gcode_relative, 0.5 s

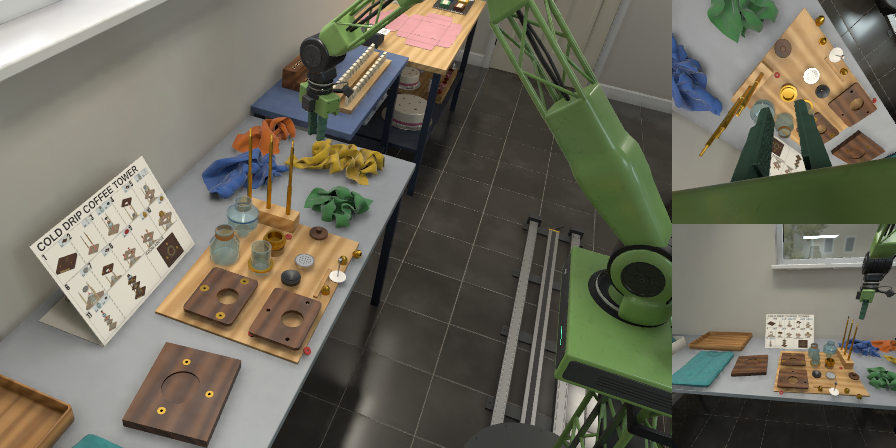R 877 -221 369, -1 0 -100, -86 52 1, 26. Base. Camera 445 1090 1189, 20 -75 -63, -94 -33 10

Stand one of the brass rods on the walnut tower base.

G91 G1 X68.1 Y-25.0 Z-22.5 A0.3 B0.0 C9.3 S25.7
